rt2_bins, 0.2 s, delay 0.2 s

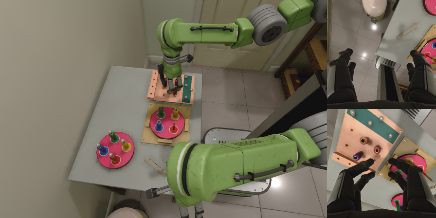R 495 -79 102, 0 0 -100, -52 85 0, 32, tips 18 -24 146, 18 24 147, -18 24 147, -18 -24 147. L 426 330 165, -1 0 -100, 37 -93 0, 126, tips 18 74 147, 18 -74 147, -18 -74 147, -18 74 147. Base. Camera 468 393 696, 6 -51 -86, -99 -11 -1

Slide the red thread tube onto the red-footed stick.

0 128 127 127 128 128 130 189 128 128 128 128 128 128 128 128 128 128 128 128 128 128 128 128 128 128 0 128 128 128 128 128 128 128 128 128 128 128 128 128 128 128
